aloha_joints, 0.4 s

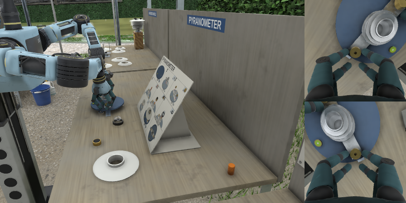R joints 84 32 -99 117 -104 73 -65, 381 -32 50, 7 14 -99, 88 -47 0, 29, tips 18 -22 131, 19 23 131, -19 17 129, -19 -17 129. L joints 109 43 -125 125 -94 59 -59, 380 126 50, 6 -7 -100, -76 -65 0, 28, tips 20 22 130, 19 -22 131, -19 -17 129, -19 16 129. Torso joints 721. Base. Camera 436 -1040 498, 16 90 -41, 98 -19 -3
[1.900, 0.743, -2.185, 2.187, -1.648, 1.034, -1.034, 0.25, 0.020, 0.022, 0.130, 0.019, -0.022, 0.131, -0.019, -0.017, 0.129, -0.019, 0.016, 0.129, 1.471, 0.566, -1.734, 2.050, -1.817, 1.276, -1.132, 0.26, 0.018, -0.022, 0.131, 0.019, 0.023, 0.131, -0.019, 0.017, 0.129, -0.019, -0.017, 0.129, 0.721, 0.000, 0.000, 0.000]

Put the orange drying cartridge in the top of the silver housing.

[1.986, 0.771, -2.112, 2.189, -1.500, 1.143, -1.103, 0.26, 0.019, 0.023, 0.131, 0.019, -0.023, 0.131, -0.019, -0.023, 0.131, -0.019, 0.023, 0.131, 1.565, 0.572, -1.647, 2.062, -1.656, 1.403, -1.154, 0.27, 0.018, -0.023, 0.131, 0.019, 0.023, 0.131, -0.019, 0.024, 0.131, -0.019, -0.024, 0.131, 0.721, 0.000, 0.000, 0.000]
